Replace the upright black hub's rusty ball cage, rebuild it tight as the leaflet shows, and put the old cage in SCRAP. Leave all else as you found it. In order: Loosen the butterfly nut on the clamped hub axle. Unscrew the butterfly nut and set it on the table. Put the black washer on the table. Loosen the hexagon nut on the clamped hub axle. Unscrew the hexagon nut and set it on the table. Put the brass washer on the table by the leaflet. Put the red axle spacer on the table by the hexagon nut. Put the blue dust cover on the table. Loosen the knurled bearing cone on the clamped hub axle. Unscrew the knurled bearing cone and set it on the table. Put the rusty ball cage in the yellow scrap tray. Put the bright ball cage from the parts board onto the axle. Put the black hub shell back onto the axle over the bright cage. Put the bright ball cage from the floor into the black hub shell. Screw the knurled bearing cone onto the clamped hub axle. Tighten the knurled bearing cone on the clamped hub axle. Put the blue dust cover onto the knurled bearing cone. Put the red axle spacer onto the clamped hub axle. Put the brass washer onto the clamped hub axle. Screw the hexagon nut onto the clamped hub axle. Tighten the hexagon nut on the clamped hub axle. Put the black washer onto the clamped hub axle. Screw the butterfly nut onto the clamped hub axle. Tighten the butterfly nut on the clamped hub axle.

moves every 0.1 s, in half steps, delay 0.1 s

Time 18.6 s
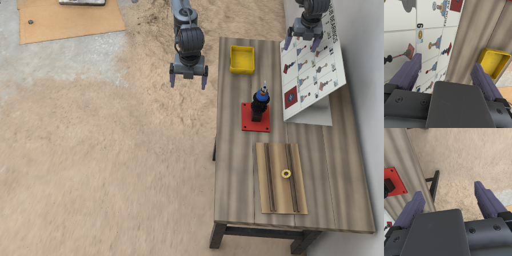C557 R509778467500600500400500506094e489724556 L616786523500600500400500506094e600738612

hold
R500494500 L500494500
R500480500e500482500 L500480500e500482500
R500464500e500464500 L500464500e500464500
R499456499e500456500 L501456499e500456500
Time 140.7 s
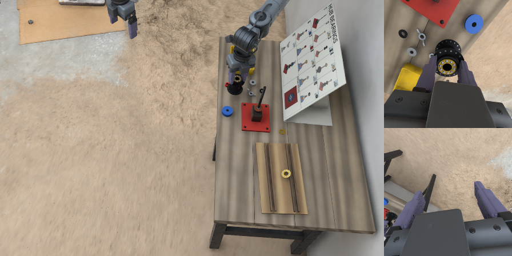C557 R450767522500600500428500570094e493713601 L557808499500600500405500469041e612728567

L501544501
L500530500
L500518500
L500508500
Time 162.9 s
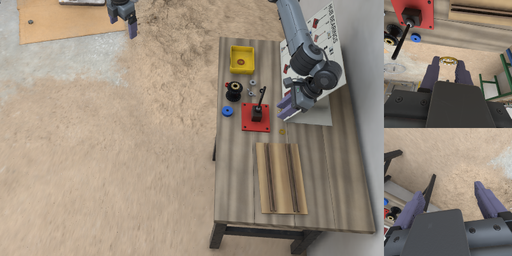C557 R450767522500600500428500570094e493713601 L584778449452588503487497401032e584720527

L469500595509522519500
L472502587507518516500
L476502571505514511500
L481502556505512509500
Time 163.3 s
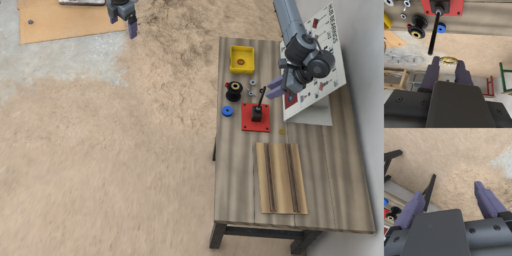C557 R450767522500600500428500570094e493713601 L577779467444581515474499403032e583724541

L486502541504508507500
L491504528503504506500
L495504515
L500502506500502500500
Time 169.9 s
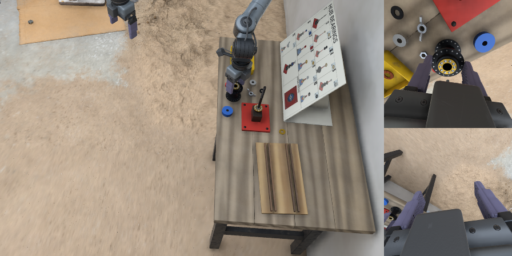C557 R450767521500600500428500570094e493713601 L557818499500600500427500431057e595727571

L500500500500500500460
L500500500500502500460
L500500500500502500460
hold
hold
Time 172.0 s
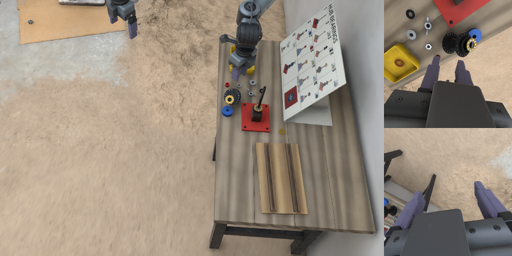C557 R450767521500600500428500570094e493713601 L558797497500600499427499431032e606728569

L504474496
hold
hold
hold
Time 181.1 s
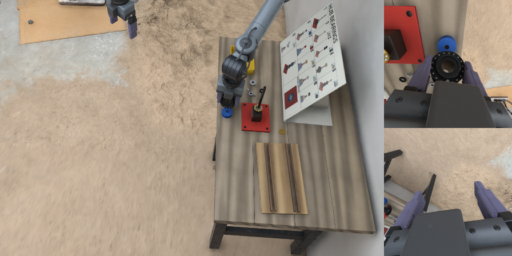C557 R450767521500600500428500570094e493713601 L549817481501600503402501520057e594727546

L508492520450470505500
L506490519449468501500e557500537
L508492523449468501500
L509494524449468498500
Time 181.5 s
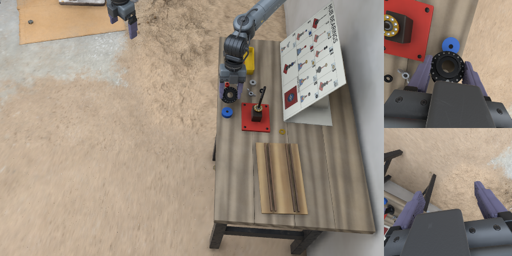C557 R450767521500600500428500570094e493713601 L551815486502594466400500496057e608729560

L513494523449468493500
L512494524451470489500
L512496527454470486500
L509496524464476488500
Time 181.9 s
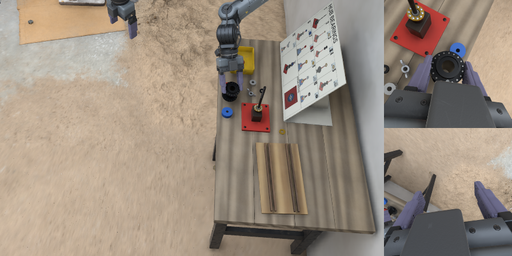C557 R450767521500600500428500570094e493713601 L554814492518575436404499473057e604729563

L505496517475484491500
L503498509486490494500
L500498503
hold
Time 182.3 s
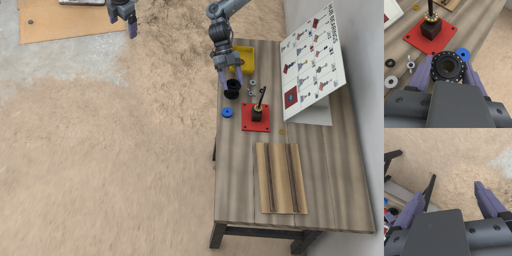C557 R450767521500600500428500570094e493713601 L555814495529562427407500462057e589727565

L501500499
hold
hold
L500508500
L500518500
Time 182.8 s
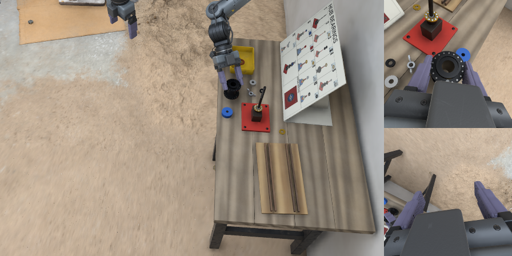C557 R450767521500600500428500570094e493713601 L555814495529562427407500462057e590727565

L500522500
L500522500
L499516501
L499510501
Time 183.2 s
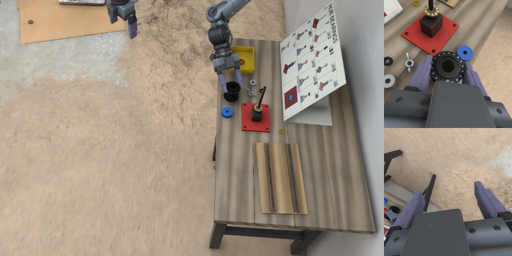C557 R450767521500600500428500570094e493713601 L555818495529562427407500463057e586726564

hold
hold
hold
L500500500499500499521
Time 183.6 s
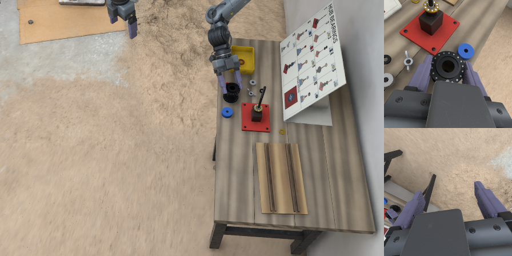C557 R450767521500600500428500570094e493713601 L555820495529562427407500462057e585726563

hold
L499500499
hold
hold
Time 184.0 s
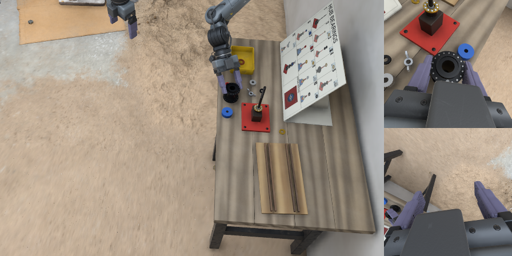C557 R450767521500600500428500570094e493713601 L555820495530562427407500462061e584726563

hold
hold
hold
L500492500
L500478500
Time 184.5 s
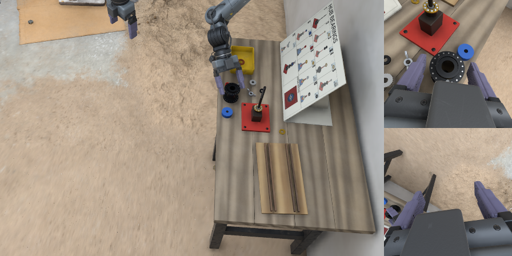C557 R450767521500600500428500570094e493713601 L555820495530562427407500462078e584726563

L501468501506500503479
L500464503514500506500
L500472503531502512500
L498486504552504520500e581508504
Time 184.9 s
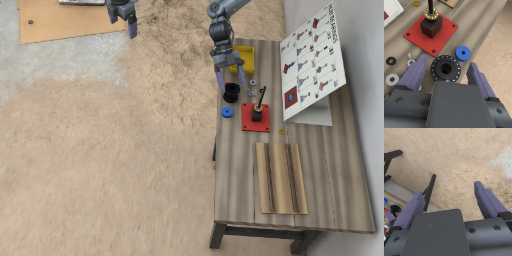C557 R450767522500600500428500570094e493713601 L554813496527568432407500463070e592727566

L498494504567506525500
L496498501576506528500
L497500500573506528500
L501504501560506520500
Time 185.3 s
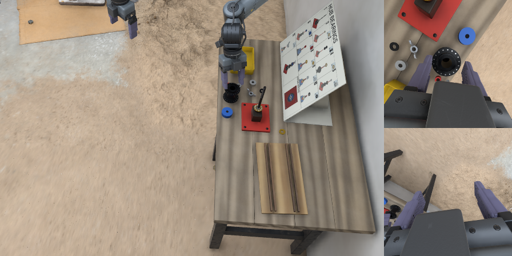C557 R450767521500600500428500570094e493713601 L554812496509596474406500467057e605728567

L501508504543504514500
L498504504522500509500
hold
L500502503500500500500
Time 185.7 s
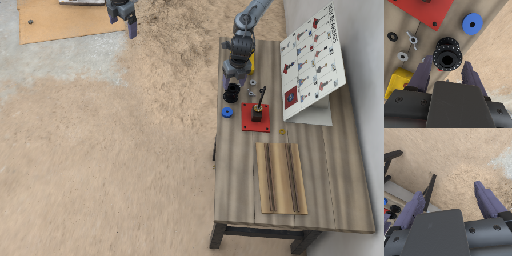C557 R450767521500600500428500570094e493713601 L554812497500600500405500469057e598728568

hold
L499504499
L501514499
L500522500
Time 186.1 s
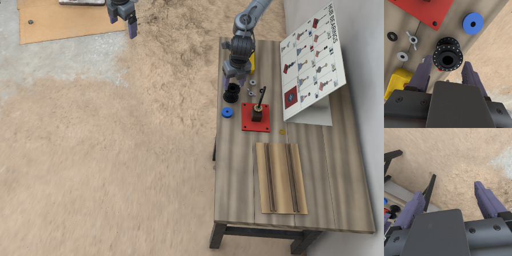C557 R450767521500600500428500570094e493713601 L554813497500600500405500469057e598728568

L499522501
L499514501
L500506500
hold
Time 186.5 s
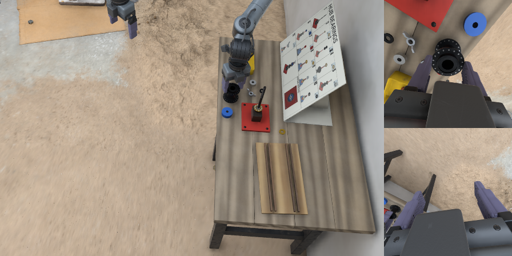C557 R450767521500600500428500570094e493713601 L554817497500600500405500469057e596728568

hold
L500500500500500500460
L500500500500500500460
L500500500500500500460
hold
L500500500500500500460
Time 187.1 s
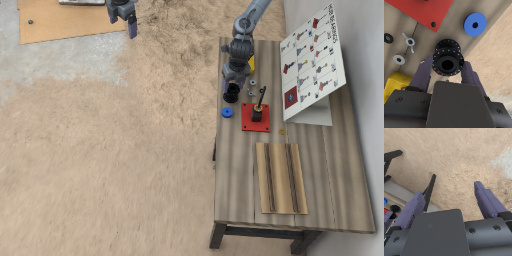C557 R450767521500600500428500570094e493713601 L554817497500600500405500469048e596728568

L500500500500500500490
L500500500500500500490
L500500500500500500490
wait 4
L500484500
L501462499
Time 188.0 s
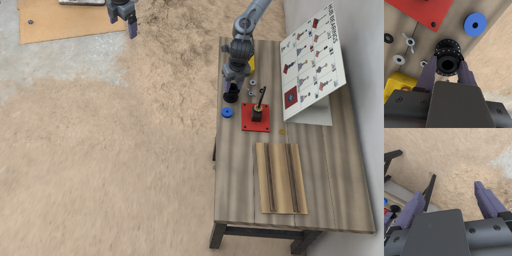C557 R450767521500600500428500570094e493713601 L554817497500600500405500469042e596728568

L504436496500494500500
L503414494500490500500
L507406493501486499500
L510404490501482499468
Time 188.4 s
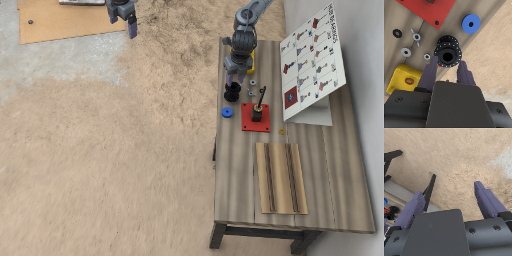C557 R450767521500600500428500570094e493713601 L555804496500600499406499465032e602728568

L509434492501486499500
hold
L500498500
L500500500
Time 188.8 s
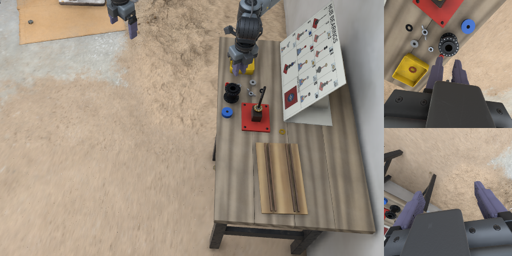C557 R450767521500600500428500570094e493713601 L556791495500600500410500457014e610729563

hold
L497506503
L496516507
L494534508500502500540
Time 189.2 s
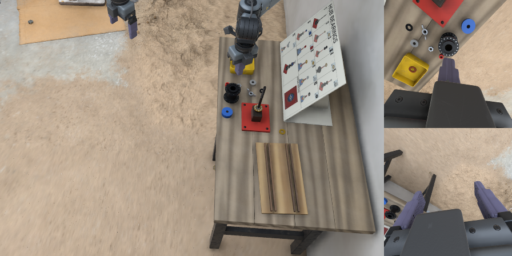C557 R450767521500600500428500570094e493713601 L556791495500600500410500457000e609729563

L496554504500506500540
L496562504500510500540
L497560503499512501540
L499552501499512501540
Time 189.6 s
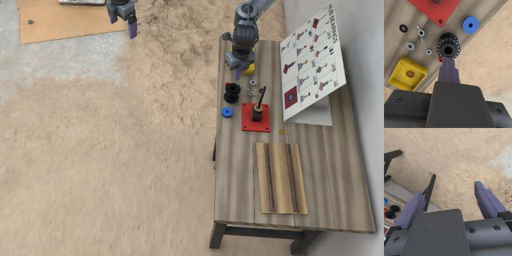C557 R450767521500600500428500570094e493713601 L555801496500600500408501461000e603728567

L499542501500510500540
L500530500500508500540
L503522500500504500538
L501512501500502500500
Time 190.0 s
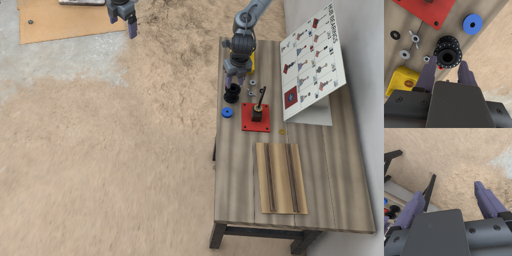C557 R450767521500600500428500570094e493713601 L555811497500600500405500468049e598728568

L499504501
hold
hold
hold
L501512499
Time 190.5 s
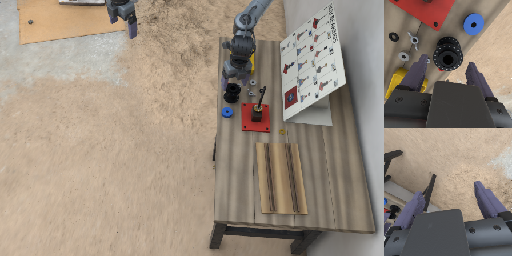C557 R450767521500600500428500570094e493713601 L555813497500600500405500469073e598728568

L500524497
L499528499
L500528500
L501522501
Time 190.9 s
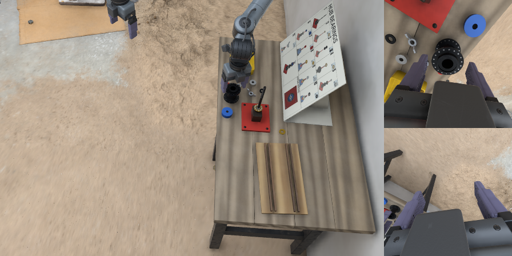C557 R450767521500600500428500570094e493713601 L555817496500600500405500469073e595728568

L500514500
L499506499
L500502500
hold
